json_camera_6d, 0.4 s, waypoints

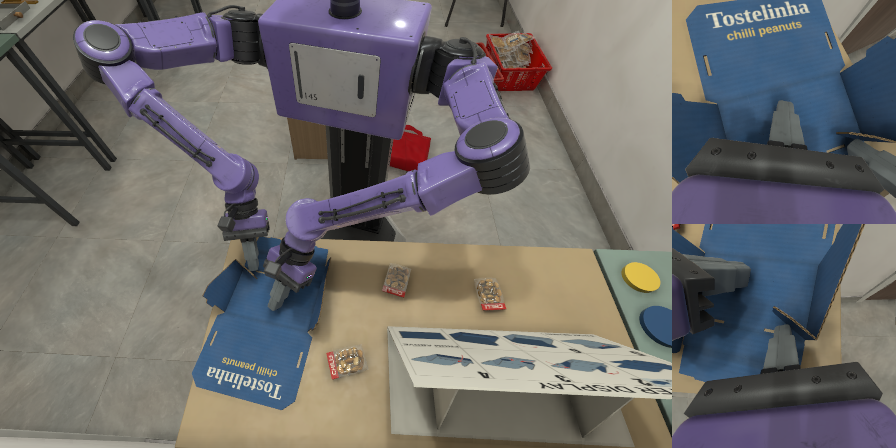R -192 92 778, 9 93 35, -99 11 -4, 0. L -130 170 727, -37 85 39, -78 -51 37, 0. Base. Camera 715, -3 -56 -83
{"right": {"position": [-0.192, 0.092, 0.778], "rotation": [0.074, 0.341, -0.937, -0.993, 0.111, -0.038], "gripper": 0.000}, "left": {"position": [-0.130, 0.170, 0.727], "rotation": [-0.506, 0.170, -0.846, -0.781, -0.506, 0.366], "gripper": 0.000}, "base": [0.000, 0.000, 0.000]}

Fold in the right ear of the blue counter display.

{"right": {"position": [-0.188, 0.067, 0.791], "rotation": [0.074, 0.340, -0.938, -0.993, 0.112, -0.038], "gripper": 0.000}, "left": {"position": [-0.129, 0.171, 0.728], "rotation": [-0.508, 0.176, -0.843, -0.781, -0.507, 0.364], "gripper": 0.000}, "base": [0.000, 0.000, 0.000]}
